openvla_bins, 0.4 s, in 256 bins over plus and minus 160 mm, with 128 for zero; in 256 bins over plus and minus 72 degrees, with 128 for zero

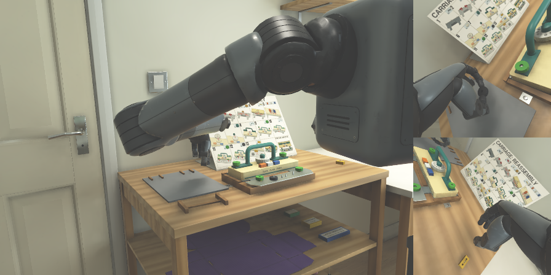R 467 -13 1247, 5 98 18, -86 -5 51, 29, tips 17 24 124, 26 69 125, 6 70 124, -13 40 66. L -6 93 1089, 4 98 19, 3 19 -98, 10, tips 17 -28 107, 25 -64 109, 6 -45 63, -13 -42 57. Base. Camera 356, -4 -98 -18

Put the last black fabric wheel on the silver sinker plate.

128 128 128 128 128 128 77 128 128 128 128 128 128 128 128 128 128 128 128 160 79 116 128 128 128 0 128 128 128 128 128 128 128 128 128 128 128 128 128 128 128
